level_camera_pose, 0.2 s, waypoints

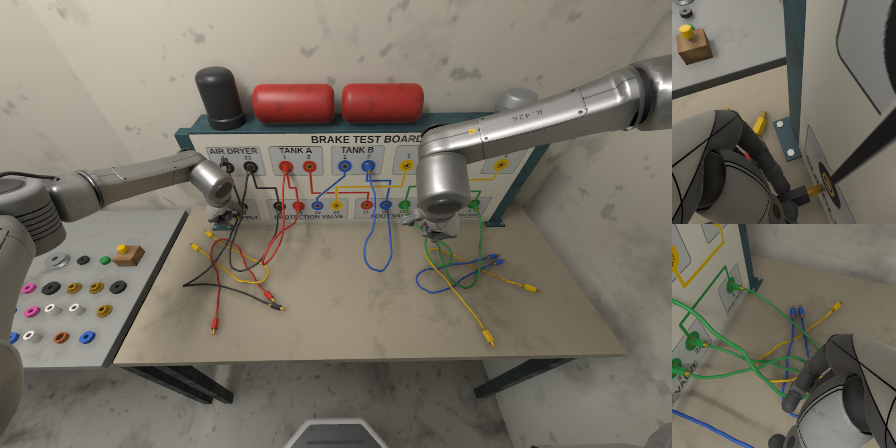R 195 462 420, -36 83 43, 92 39 1, 12, tips 16 31 123, 18 71 124, 7 47 80, -11 44 71. L -322 610 601, 40 83 38, 90 -44 2, 1, tips 18 -39 123, 19 -62 124, 7 -49 67, -11 -47 60. Base. Head -1 47. Camera 705, 0 74 68, 100 0 0
R549615355464583543592539501012t500500500i500500500m500500500r500500500 L419653400540583538590456502001t500500500i500500500m500500500r500500500 B500500500 E500500

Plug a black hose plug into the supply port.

Ri501500500r500500499 L419652402t502489496i502511495
